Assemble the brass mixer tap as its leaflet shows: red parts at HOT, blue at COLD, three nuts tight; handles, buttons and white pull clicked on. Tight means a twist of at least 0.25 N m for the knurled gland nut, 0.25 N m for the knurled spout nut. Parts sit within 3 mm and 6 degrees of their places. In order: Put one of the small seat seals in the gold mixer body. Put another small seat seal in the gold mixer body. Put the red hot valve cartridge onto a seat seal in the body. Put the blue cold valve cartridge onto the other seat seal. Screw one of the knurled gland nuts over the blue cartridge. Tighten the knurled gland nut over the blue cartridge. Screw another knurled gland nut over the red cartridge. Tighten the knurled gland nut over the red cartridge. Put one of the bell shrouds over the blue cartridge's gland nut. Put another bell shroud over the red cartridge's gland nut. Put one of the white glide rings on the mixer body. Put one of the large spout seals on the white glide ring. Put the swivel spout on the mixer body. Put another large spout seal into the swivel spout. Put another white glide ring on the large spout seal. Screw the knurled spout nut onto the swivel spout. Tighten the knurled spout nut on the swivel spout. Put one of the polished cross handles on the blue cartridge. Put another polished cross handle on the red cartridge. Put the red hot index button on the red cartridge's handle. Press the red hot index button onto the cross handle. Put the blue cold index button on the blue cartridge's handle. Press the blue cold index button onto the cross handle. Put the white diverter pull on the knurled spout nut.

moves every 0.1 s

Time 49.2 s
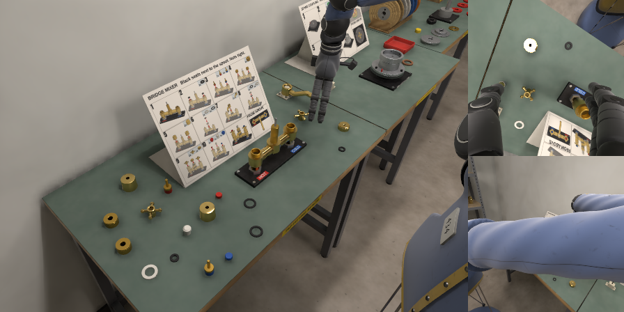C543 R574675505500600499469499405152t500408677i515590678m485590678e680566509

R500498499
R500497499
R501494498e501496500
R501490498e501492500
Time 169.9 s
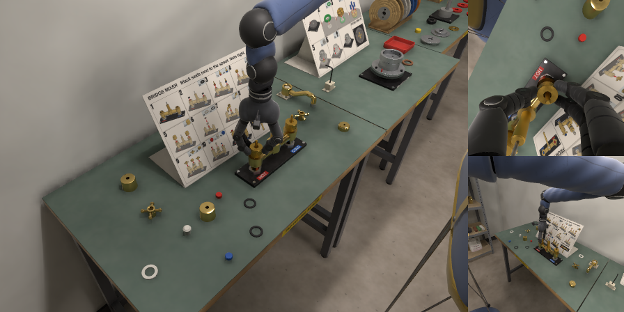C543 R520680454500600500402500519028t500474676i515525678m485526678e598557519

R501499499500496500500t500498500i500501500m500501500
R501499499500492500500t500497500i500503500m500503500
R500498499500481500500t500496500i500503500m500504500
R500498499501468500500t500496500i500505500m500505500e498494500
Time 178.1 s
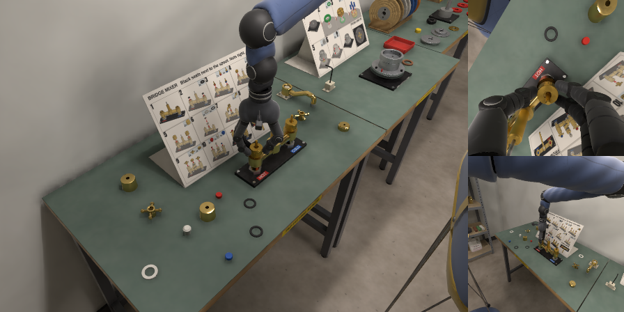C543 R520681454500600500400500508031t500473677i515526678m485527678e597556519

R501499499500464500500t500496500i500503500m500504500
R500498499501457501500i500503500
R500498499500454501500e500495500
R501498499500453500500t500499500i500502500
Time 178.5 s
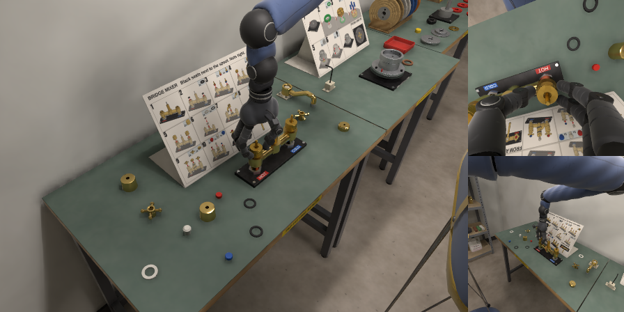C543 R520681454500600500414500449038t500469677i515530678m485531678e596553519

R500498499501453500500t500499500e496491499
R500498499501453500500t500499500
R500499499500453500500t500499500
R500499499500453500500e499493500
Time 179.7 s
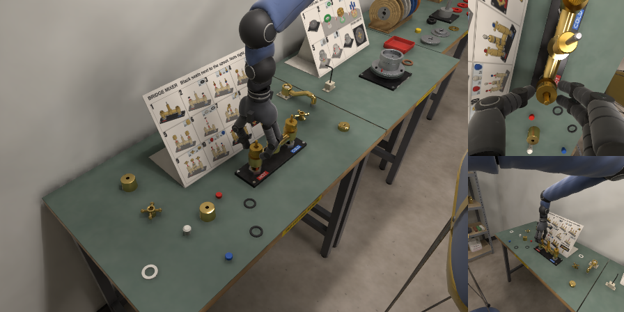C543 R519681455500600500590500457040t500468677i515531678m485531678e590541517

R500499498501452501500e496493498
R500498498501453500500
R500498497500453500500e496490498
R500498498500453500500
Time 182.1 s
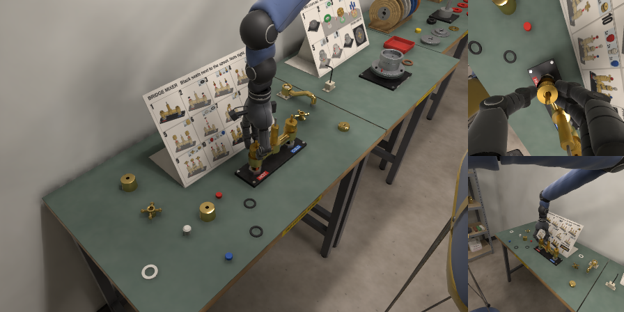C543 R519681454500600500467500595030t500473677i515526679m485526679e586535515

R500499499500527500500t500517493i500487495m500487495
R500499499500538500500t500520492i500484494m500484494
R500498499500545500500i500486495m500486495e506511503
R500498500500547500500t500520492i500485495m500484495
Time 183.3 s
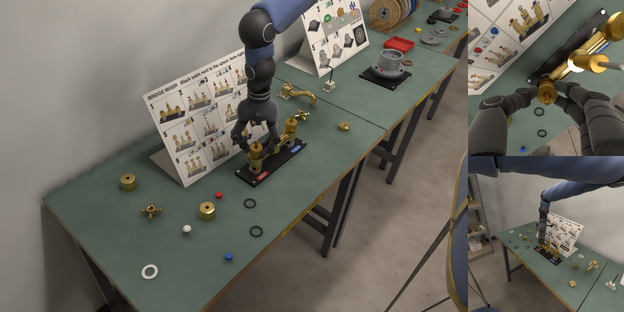C543 R519681454500600500600500492027t500474676i515523678m485524678e593547518

R502498499500547500500
R502498499500547499500e505508502
R503498499500548499500
R503498499500548500500e505508501
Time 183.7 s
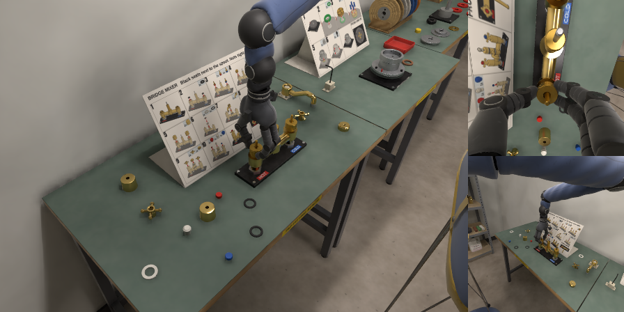C543 R519681455500600500569500428027t500474676i515523678m485524678e595551518

R503498499500547500500
R503498499500547500500
R502498498500547500500e504507501
R502498498500548500500
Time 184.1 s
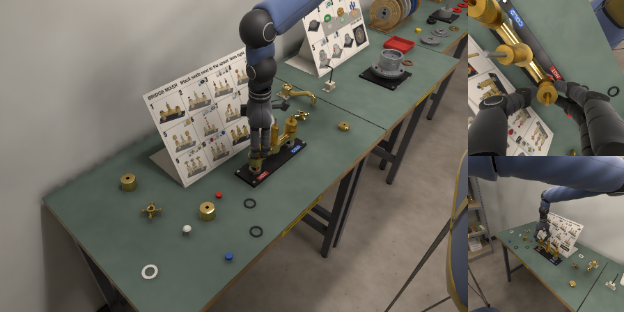C543 R519681455499600500504500400027t500475676i515523678m485525678e597554519

R502498498499548499500
R502498498499547500500e505506501
R502498498500547500500
R501498498500548500500m500483494
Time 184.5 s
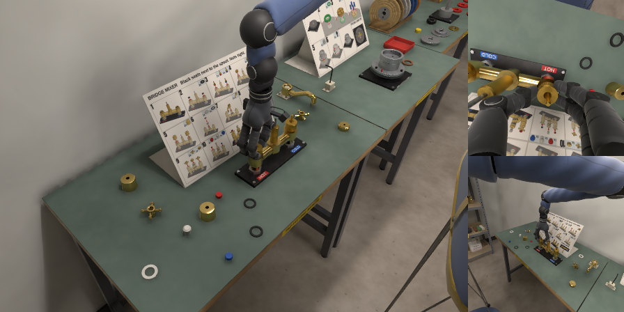C543 R520681454500600500437500422026t500476676i515523677m485526678e598557519

R500498498500548500500
R500498499500547500500e501506499
R500498499500543500500e498492500
R499498500500537500500t500520493m500480494e497490500
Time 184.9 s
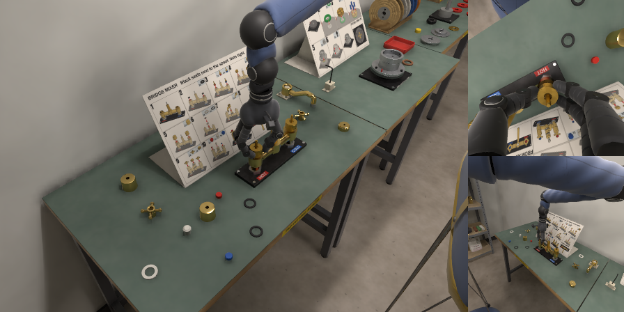C543 R520681453500600500402500479026t500476676i515521677m485528678e598558519

R499498502500529500500
R500498503500521500500i500491497m500478493
R500498502500514500500e502498501
R500498502500510500500t500519493i500491498m500480494
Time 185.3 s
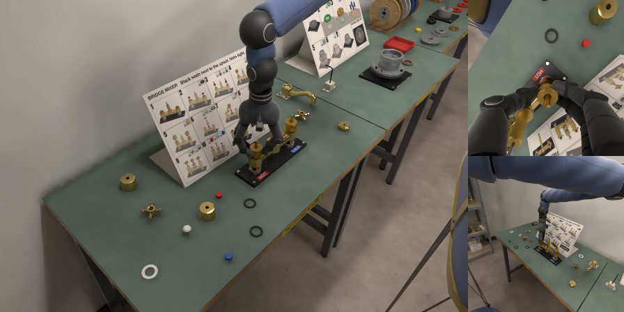C543 R520681453500600500401500511025t500476676i515520677m485527678e597558519

R501498503501506500500
R501498503501503500500t500517494i500495498m500481494
Rt500516494
Rt500515494i500496498m500481494
Rt500513495i500497499m500483495
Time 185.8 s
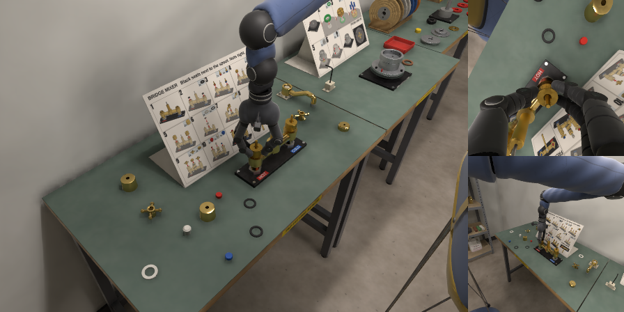C543 R520681453500600500401500516025t500476676i515519677m485528678e597558519

Rt500506498i500498499m500492498
Rt500499500i500499500m500501500
Rt500498500i500501500m500502500
Rt500498500i500502500m500503500
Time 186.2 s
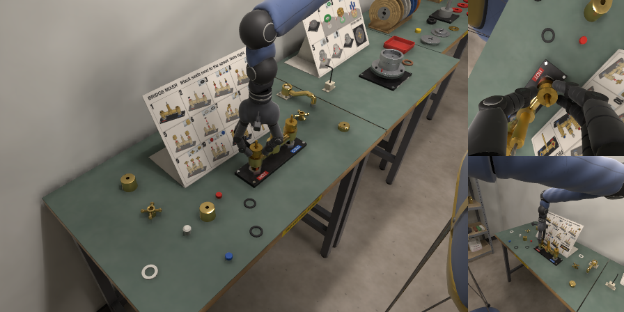C543 R520681453500600500401500517030t500473676i515522677m485530679e597558519

Rt500497500i500503500m500504500
R501499501t500493500i500509500m500505500
Rt500493500i500509500m500502500
Rt500495500i500509500
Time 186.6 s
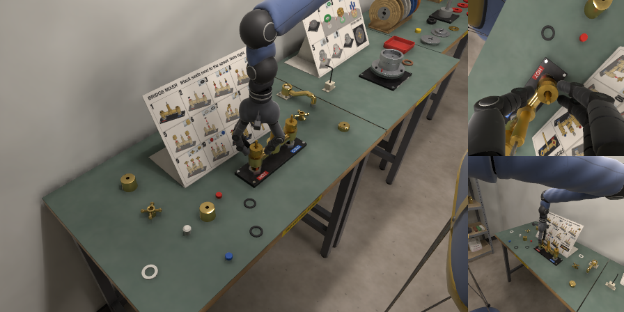C543 R520681454500600500402500517042t500467676i515530678m485534679e598557519

Rt500499500i500504500
Ri500501500
R501491498i500499500
R501479499
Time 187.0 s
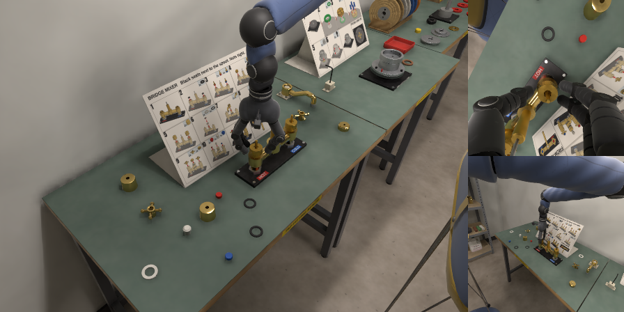C543 R520678454500600500401500517045t500466676i515534678m485533679e598557519

R503470499500498500500i500499500e504476503
R508465498500495500500
R518463500500490500500e516470507
R531465504500484499500
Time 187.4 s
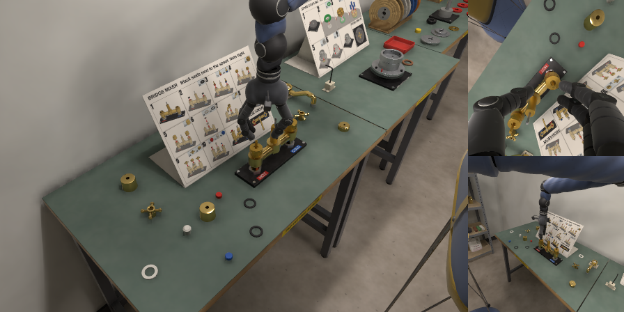C543 R526664455499600500400499506044t500466676i515533678m485533679e602545521

R538469511500479499500
R542475519500475499500
R540483528500473499500e556490510
R534490535500473499500e556492508
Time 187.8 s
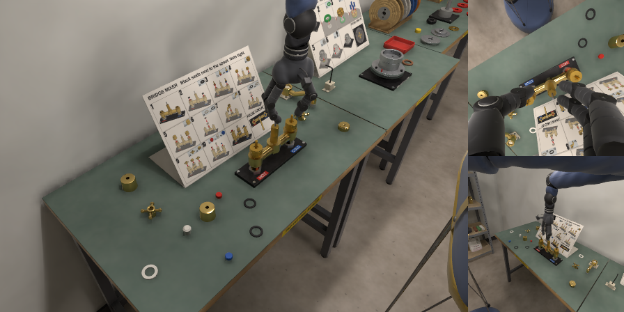C543 R543655465499600500405499468044t500466676i515533678m485533679e623538526

R526501539500475499500e546491504
R517511540501477499500e536494503
R509522535501480500500e523504501
R504531527501484500500
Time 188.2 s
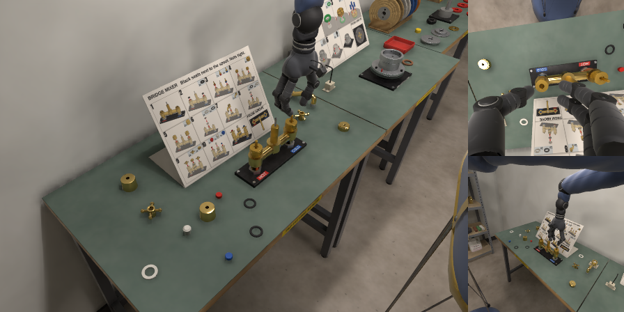C543 R549660480500600500419500441044t500466676i515533678m485533679e639537527

R502531516501489500500
R502526507
R501515501
R501505499e503510500
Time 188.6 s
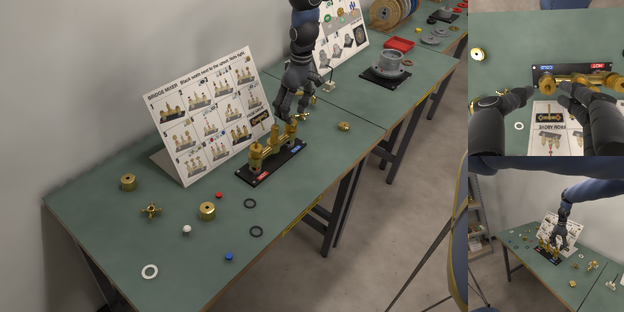C543 R549672486500600500425500434044t500466676i515533678m485533679e639542527

hold
hold
hold
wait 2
R500498498
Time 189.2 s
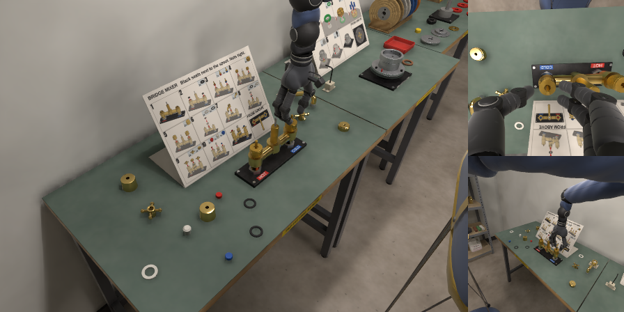C543 R549672485500600500425500434044t500466676i515533678m485533679e639543527

hold
R500499498
hold
hold
R500508498
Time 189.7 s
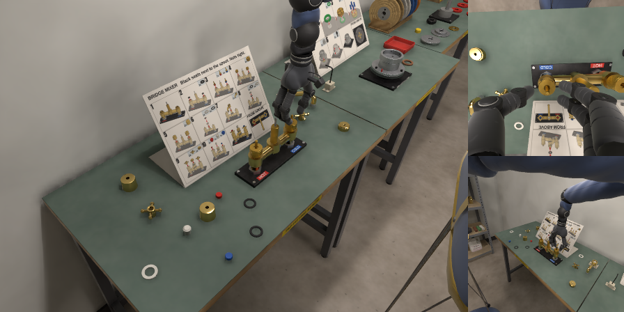C543 R549672485500600500425500434044t500466676i515533678m485533679e639543527

R500517498
R500519499
R501516499
R501509499
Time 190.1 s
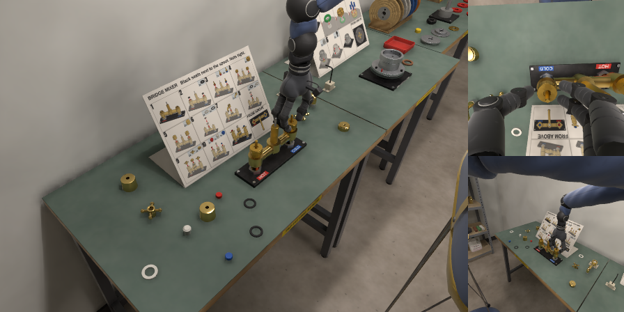C543 R549680485500600500425500434044t500466676i515533678m485533679e637547527

hold
hold
hold
R500498498t500504500i500496500m500495499
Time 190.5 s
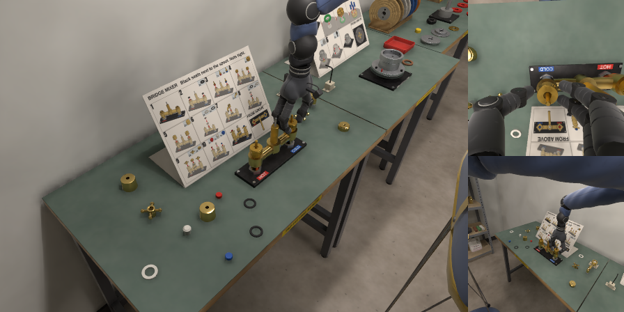C543 R549681485500600500425500434044t500466676i515533678m485533679e637547527

Rt500511500i500489500m500488499
Rt500505499i500496500m500494499
Rt500502500i500498500m500498500
R501498498500502500500t500502500i500499500m500499500
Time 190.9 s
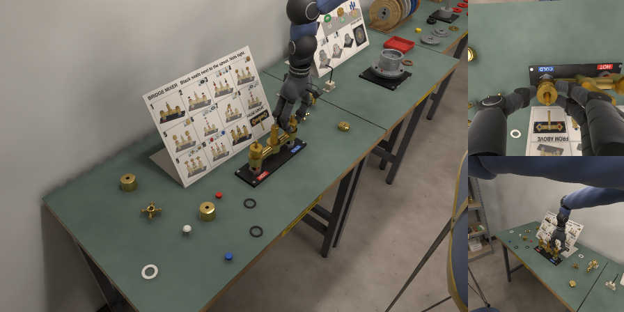C543 R549681485500600500425500434032t500472676i515527678m485527678e637547527

R501498498500505500500t500512497i500491498m500491498
R500499498500513500500t500520493i500484495m500484495e500500500
R500499498500521500500t500524490i500482494m500480493
R500498498500532500500t500522491i500485495
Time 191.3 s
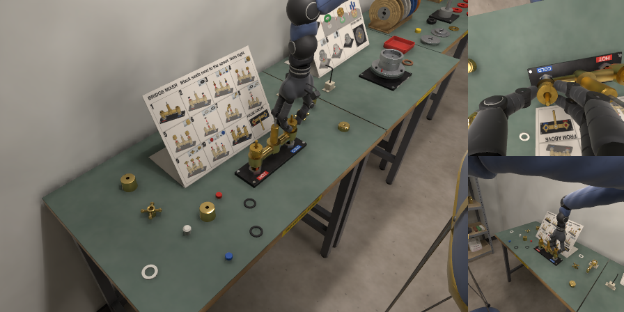C543 R549681485500600500414500449027t500475676i515523677m485526678e637547527

R500498498500540500500t500522491m500481494e502503500
R500498499500539500500t500521492i500488496
R499498500500534500500i500490496
R499498502500526500500t500519493i500492497m500479493
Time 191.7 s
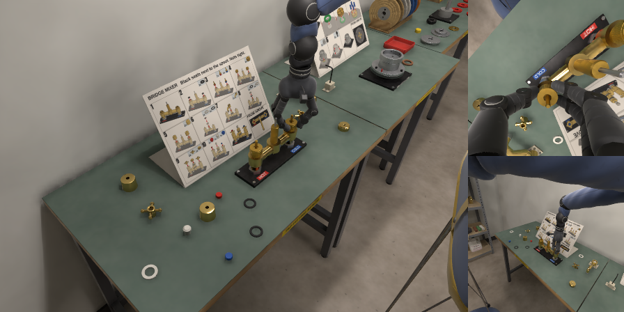C543 R549681483500600500400500501024t500476676i515518676m485528678e637549527

R500498503500519500500t500518493i500495498
R500498503501513500500t500517494i500497499m500479493
R501498503501509500500t500516494
R501498504501506500500i500498499
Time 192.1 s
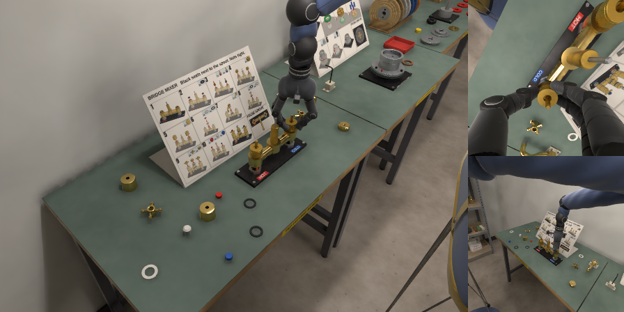C543 R549681483500600500402500520024t500476676i515517676m485528679e637550527

Ri500499499m500479493
Rt500515494i500496498m500483495
Rt500515495m500484495
Rt500511497i500496499m500488497
Rt500504499i500499500m500496499
